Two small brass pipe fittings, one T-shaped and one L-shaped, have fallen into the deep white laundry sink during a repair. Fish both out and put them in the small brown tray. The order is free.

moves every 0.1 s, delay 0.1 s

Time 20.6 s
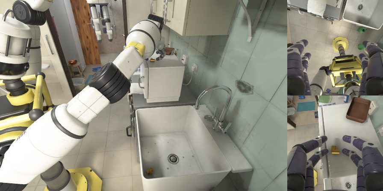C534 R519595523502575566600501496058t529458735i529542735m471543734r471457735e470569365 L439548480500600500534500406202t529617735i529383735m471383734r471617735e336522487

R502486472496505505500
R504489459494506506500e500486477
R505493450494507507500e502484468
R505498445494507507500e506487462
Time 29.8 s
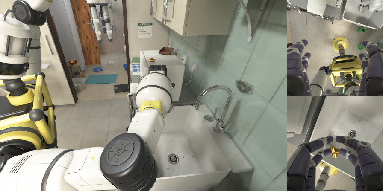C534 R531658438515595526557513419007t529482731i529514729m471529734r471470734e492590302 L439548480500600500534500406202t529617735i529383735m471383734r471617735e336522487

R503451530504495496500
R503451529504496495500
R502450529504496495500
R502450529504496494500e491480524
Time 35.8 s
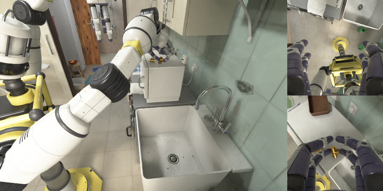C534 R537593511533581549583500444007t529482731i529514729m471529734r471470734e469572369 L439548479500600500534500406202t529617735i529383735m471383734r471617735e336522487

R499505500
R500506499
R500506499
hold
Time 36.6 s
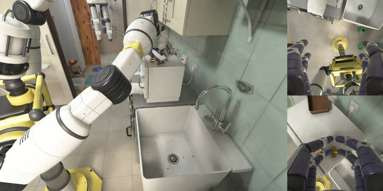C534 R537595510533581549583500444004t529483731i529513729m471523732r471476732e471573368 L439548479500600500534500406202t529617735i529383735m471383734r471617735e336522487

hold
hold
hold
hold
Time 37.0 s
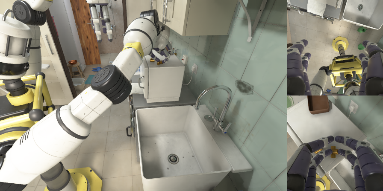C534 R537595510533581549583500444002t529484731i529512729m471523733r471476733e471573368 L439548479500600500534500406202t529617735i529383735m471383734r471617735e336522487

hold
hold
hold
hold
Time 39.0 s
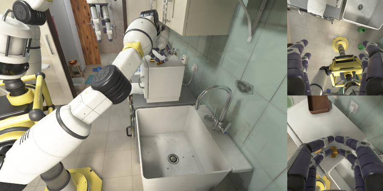C534 R537595510533581549583500444002t529484731i529512729m471523733r471476733e471573368 L439548479500600500534500406202t529617735i529383735m471383734r471617735e336522487

hold
hold
hold
R501502501
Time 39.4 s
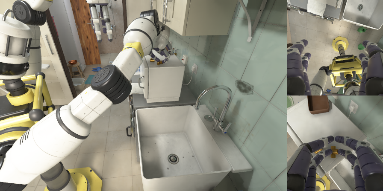C534 R537595510533581549583500444002t529484731i529512729m471523733r471476733e471573368 L439548479500600500534500406202t529617735i529383735m471383734r471617735e336522487

R501501501t500495501i500505502m500494498r500507498
Rt500484503i500519504m500508500r500494500
R500499500t500475504i500529505m500519502r500483502
R498496497t500478503i500527504m500521502r500480502
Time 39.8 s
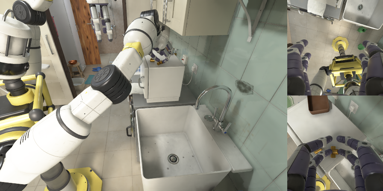C534 R537595511532581549583500444022t529474733i529522732m471526732r471474732e471573368 L439548480500600500534500406202t529617735i529383735m471383734r471617735e336522487

R495491493t500487501i500516502
R490488483m500506500
R485487473i500502500r500498500
R480489461
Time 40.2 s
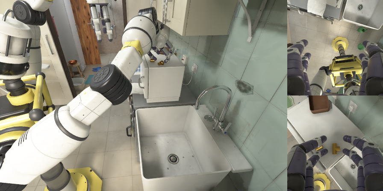C534 R534592506533581549583500444061t529457735i529543735m471544734r471456735e471571364 L439548480500600500534500406202t529617735i529383735m471383734r471617735e336522487

R475491454500500502500e511487444
R472493450e509488441
R471494449e508492444
R473496449e506495448
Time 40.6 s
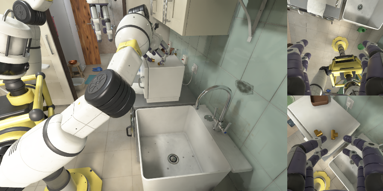C534 R523588487535580550582500443062t529457735i529544735m471544734r471456735e476565341 L439548480500600500534500406202t529617735i529383735m471383734r471617735e336522487

R474497450e503497452
R473496450498498503500e501498454
R472496449e500499454
R472495450e498499457
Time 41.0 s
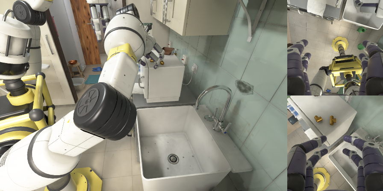C534 R511587464534579550583500444062t529457735i529544735m471544734r471456735e477563312 L439548480500600500534499406202t529617735i529383735m471383734r471617735e336522487

R472496450e496500458
R472496450e495501459
R472496450e494502460
R472495452e493502463
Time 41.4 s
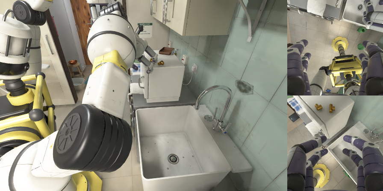C534 R500585446534579551583500444062t529457735i529544735m471544734r471456735e476564297 L439548479500600500534500406202t529617735i529383735m471383734r471617735e336522487

R473496453497500502500e492502465
R478496461e493502472
R482498468e494502478
R487498477
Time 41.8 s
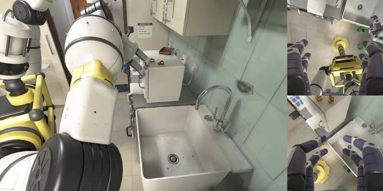C534 R490584428534580550583500444062t529457735i529544735m471544734r471456735e473565280 L439548479500600500534500406202t529617735i529383735m471383734r471617735e336522487

R491499486
R496499493
hold
hold
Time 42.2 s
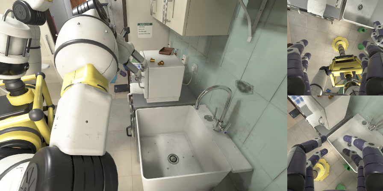C534 R487583422533580549583500444062t529457735i529544735m471544734r471456735e471566275 L439548480500600500534500406202t529617735i529383735m471383734r471617735e336522487

hold
hold
hold
hold
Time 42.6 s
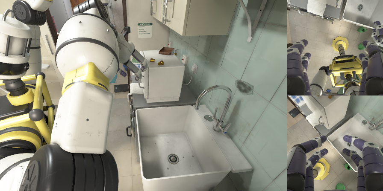C534 R487583423533581549583500444062t529457735i529544735m471544734r471456735e471566276 L439548479500600500534500406202t529617735i529383735m471383734r471617735e336522487

R499500501
hold
hold
hold
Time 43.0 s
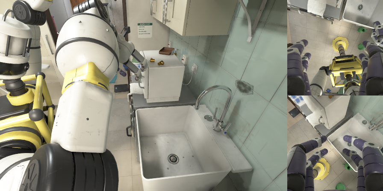C534 R486583423533581549583500444062t529457735i529544735m471544734r471456735e471566276 L439548480500600500534500406202t529617735i529383735m471383734r471617735e336522487

L507503506499501497500t500494500i500506500m500506500r500494500e499501512
L514506513499503495500t500488500i500512500m500512500r500488500e498504524
L521508522498505491500t500489500i500512500m500512500r500488500e497506538
L526508527498506489500t500491500i500511500m500511500r500489500e494509548
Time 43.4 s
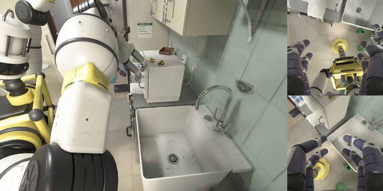C534 R486583423533581549583500444062t529457735i529544735m471544734r471456735e471566276 L443549483505600500531498405189t529608735i529392735m471392735r471608735e336523491

L531510530498507486500t500494500i500511500m500511500r500489500e494512555
R500500500 L536514529498507485500t500495500i500511500m500511500r500489500e492514553
L540519525499506484500t500494500i500511500m500511500r500489500e492513544
L543522519501505485500t500493500i500511500m500511500r500489500e495515540
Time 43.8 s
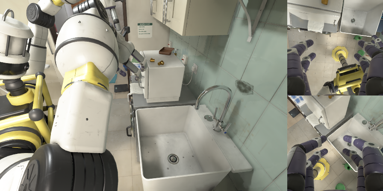C534 R487584423533581549583500444062t529457735i529544735m471544734r471456735e471566276 L460556496524597496520491402165t530598735i529408735m471408735r471592735e336529514

L543522515502504485500t500492500i500511500m500511500r500489500
L543523516501504484500t500492500i500511500m500511500r500489500
L542522519501504484500t500491500i500511500m500511500r500489500
L542522521502505483500t500491500i500511500m500511500r500488500
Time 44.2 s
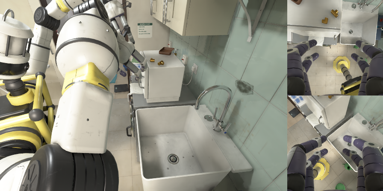C534 R487583423533581549583500444062t529457735i529544735m471544734r471456735e471566276 L476564501540592497513491401144t529589735i529419735m471419735r471581735e337533524

L543522520502505483500t500491500i500512500m500512500r500488500e492512528
L543523520502505484500t500491500i500512500m500512500r500488500e494513526
L543523519502504484500t500490500i500512500m500512500r500488500
L543524520503504484500t500490500i500512500m500512500r500488500
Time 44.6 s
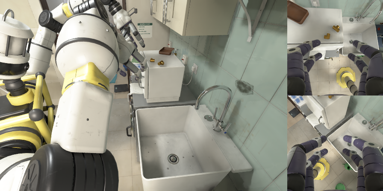C534 R486583423533581549583500444062t529457735i529544735m471544734r471456735e471566276 L495573510557582497504493400118t529577735i529433735m471433735r471566735e337539533

L542523519503504484500t500490500i500512500m500512500r500488500
L540522518503504484500t500489500i500512500m500512500r500488500e499515522
L533521514503503485500t500489500i500512500m500512500r500488500e497512518
L524520510502502487500t500488500i500512500m500512500r500488500e495510515
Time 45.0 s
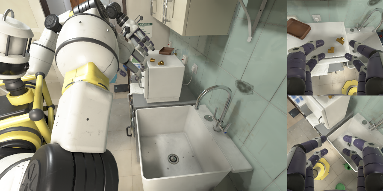C534 R487583423533581549583500444062t529457735i529544735m471544734r471456735e471566276 L513582517571570496498497400090t529564735i529448735m471448735r471552735e339546542

L515517506502502490500t500488500i500506500m500505500r500495500e494507512
L508513504501501494500t500488500i500505500m500505500r500495500
L503506501t500487500
L500501499500500498500t500494499i500512498m500512498r500488498
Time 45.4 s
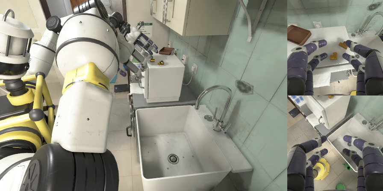C534 R487583423533581549583500444062t529457735i529544735m471544734r471456735e471566276 L519588519578562496496500400066t529549735i529457735m471456735r471543735e339549546

L500500500t500496500i500501500m500501500r500499500
Lt500498500
hold
hold
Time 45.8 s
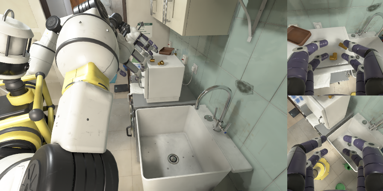C534 R487584423533581549583500444062t529457735i529544735m471544734r471456735e471566276 L519588519579561497496500400057t529542735i529460735m471459735r471540735e338549546

L500501501t500498499i500504499m500504499r500497499
L501503501t500493498i500511497m500511497r500489497
L502505502500501500500t500496499i500505499m500505499r500495499
L502506502t500492498i500511497m500511497r500489497
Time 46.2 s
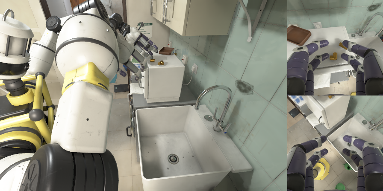C534 R487583423533581549583500444062t529457735i529544735m471544734r471456735e471566276 L519588520579561496496500400047t529538733i529465733m471465733r471535733e338549547

L502505503500501500500t500502501i500495502m500495502r500505502
L502505502
L502505502
L502506502500501500500
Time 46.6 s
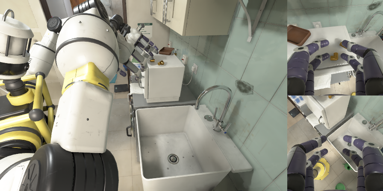C534 R487583423533581549583500444062t529457735i529544735m471544734r471456735e471566276 L520591521579561496494500400050t529538734i529462735m471462735r471538734e339551548

L501506502
L501506501
L500506500
L500506499
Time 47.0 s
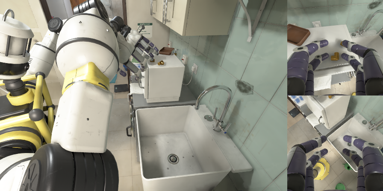C534 R487583423533581549583500444062t529457735i529544735m471544734r471456735e471566276 L521593521579561495493500400051t529538734i529462735m471461735r471538735e339552549

L500506500
L500506500
L500506500
L500506500
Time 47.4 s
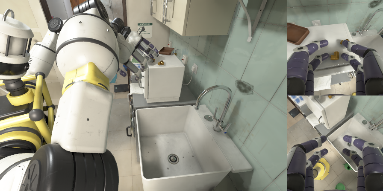C534 R487583423533581549583500444062t529457735i529544735m471544734r471456735e471566276 L521596521579561495493500400051t529538734i529462735m471461735r471538735e339552550

L500505500
L500506500
L500506500
L500500500
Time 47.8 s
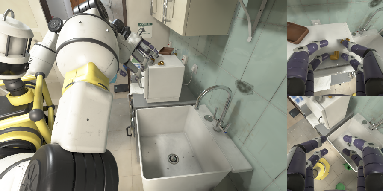C534 R487583423533581549583500444062t529457735i529544735m471544734r471456735e471566276 L521597521579561495493500400051t529538734i529462735m471461735r471538735e339552550

hold
hold
hold
hold
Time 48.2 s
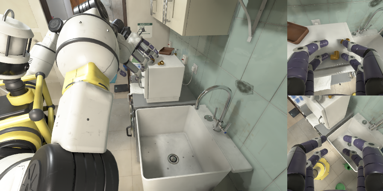C534 R487583423533581549583500444062t529457735i529544735m471544734r471456735e471566276 L521597521579561495493500400051t529538734i529462735m471461735r471538735e339553550

hold
L500500501t500493500i500509500m500509500r500492500
Lt500489500i500512500m500512500r500488500
L500500501t500489500i500512500m500512500r500488500
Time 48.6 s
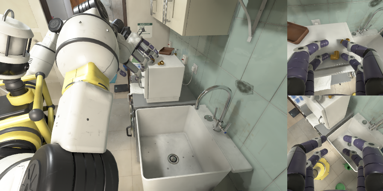C534 R487583423533581549583500444062t529457735i529544735m471544734r471456735e471566276 L521597521579561495493500400044t529535734i529465735m471465735r471535735e339553550

Lt500489501i500513500m500513500r500488500
Lt500501500i500501499m500503499r500497499
Lt500500499i500504498m500507497r500493497
Lt500497497i500507496m500513494r500487494
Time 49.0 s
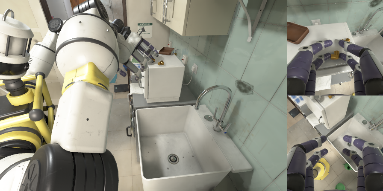C534 R487583423533581549583500444062t529457735i529544735m471544734r471456735e471566276 L521597521579561495493500400024t529526735i529477734m471471736r471530736e339553550

Lt500492496i500512495m500517493r500483493
Lr500483494
Lt500497499i500505498
hold
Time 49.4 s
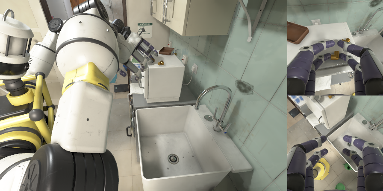C534 R487583423533581549583500444062t529457735i529544735m471544734r471456735e471566276 L521597521579561495493500400007t529520731i529487729m471472734r471529735e339553550

L500498501
L499493502
L500488505500500499500
L504484513500500497500
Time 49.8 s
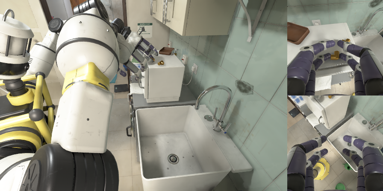C534 R487584423533581549583500444062t529457735i529544735m471544734r471456735e471566276 L521596522579561495493500400006t529519731i529488729m471472734r471529735e339553550

L511482522499500496500
L519483533499500495500
L525485541499500494500e513519511
L528489546500500493500e514523512
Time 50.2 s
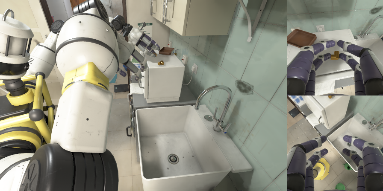C534 R487583423533581548583500444062t529457735i529544735m471544734r471456735e471566276 L528587534582556494493500400006t529519731i529488729m471472734r471529735e343559554

L528493548500500492500e515525513
L528498549500500491500e516528514
L529500548499499491500
L529501548499499491500
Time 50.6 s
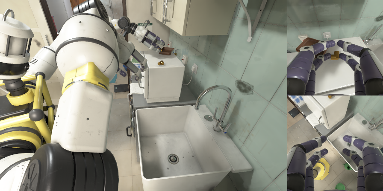C534 R487584423533581548583500444062t529457735i529544735m471544734r471456735e471566276 L538585552587550493492500400006t529519731i529488729m471472734r471529735e349567558

L529501547500499491500
L528500547500498490500
L527499545500498491500
L524501538500498492500
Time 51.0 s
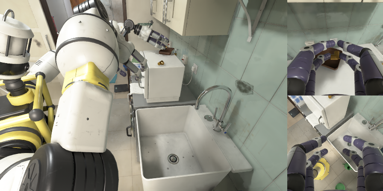C534 R487583423533581548583500444062t529457735i529544735m471544734r471456735e471566276 L551585573591540492492499400006t529519731i529488729m471472734r471529735e362585560

L521505529500498493500
L515508518501498494500
L510508508501498495500
L505505502
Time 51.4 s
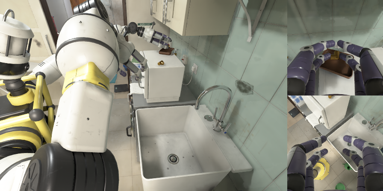C534 R487584423533581548583500444062t529457735i529544735m471544734r471456735e471566276 L557588582594534492491500400006t529519731i529488729m471472734r471529735e369592559

hold
hold
hold
hold
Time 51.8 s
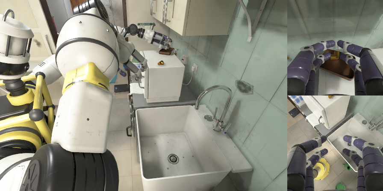C534 R487583423533581549583500444062t529457735i529544735m471544734r471456735e471566276 L558588582594532493493500400006t529519731i529488729m471472734r471529735e368593560

hold
hold
hold
hold
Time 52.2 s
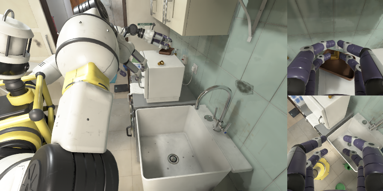C534 R487583423533581549583500444062t529457735i529544735m471544734r471456735e471566276 L558588582594532493493500400006t529519731i529488729m471472734r471529735e368593560

hold
hold
hold
hold
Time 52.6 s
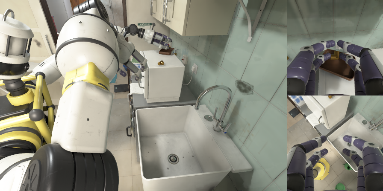C534 R487583423533581549583500444062t529457735i529544735m471544734r471456735e471566276 L558588582594532493493500400006t529519731i529488729m471472734r471529735e368593560

hold
hold
hold
hold
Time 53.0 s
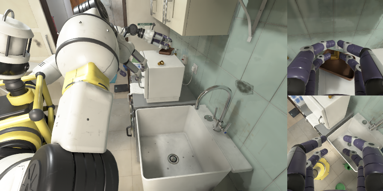C534 R487583423533581549583500444062t529457735i529544735m471544734r471456735e471566276 L558588582594532493493500400006t529519731i529488729m471472734r471529735e368593560

hold
hold
hold
hold
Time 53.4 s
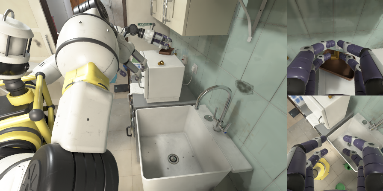C534 R487583423533581549583500444062t529457735i529544735m471544734r471456735e471566276 L558588582594532493493500400006t529519731i529488729m471472734r471529735e368593560

hold
hold
hold
L501502500
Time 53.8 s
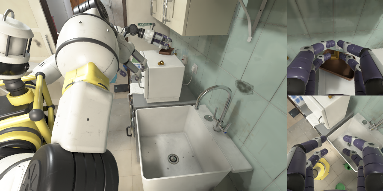C534 R487583423533581549583500444062t529457735i529544735m471544734r471456735e471566276 L558588582594532493493500400006t529519731i529488729m471472734r471529735e368593560

L502504499
L503505499
L504505499
L503504499
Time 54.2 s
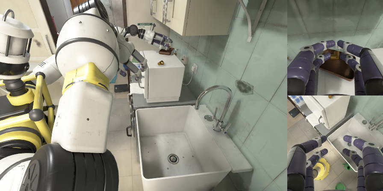C534 R487584423533581549583500444062t529457735i529544735m471544734r471456735e471566276 L559590582594532493493500400006t529519731i529488729m471472734r471529735e369594560

L503505499
L502505500
L502505500
L501505501
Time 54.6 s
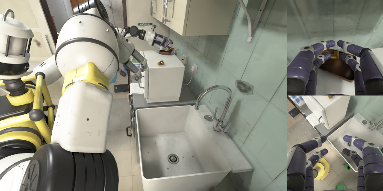C534 R487583423533581549583500444062t529457735i529544735m471544734r471456735e471566276 L560592581594532493493500400006t529519731i529488729m471472734r471529735e370595560

L500505500
L499506500
L499506500e498498502
L500506500
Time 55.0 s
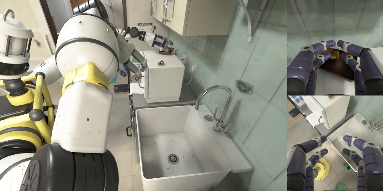C534 R487583423533581549583500444062t529457735i529544735m471544734r471456735e471566276 L560594581594532494493500400006t529519731i529488729m471472734r471529735e369596561

L500505500
L500506500
L500500500
hold
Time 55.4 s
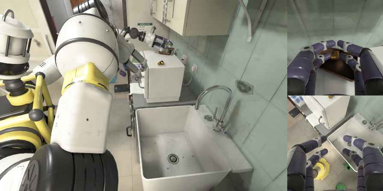C534 R486583423533581549583500444062t529457735i529544735m471544734r471456735e471566276 L560595581594532494493501400006t529519731i529488729m471472734r471529735e369595561

hold
hold
hold
hold
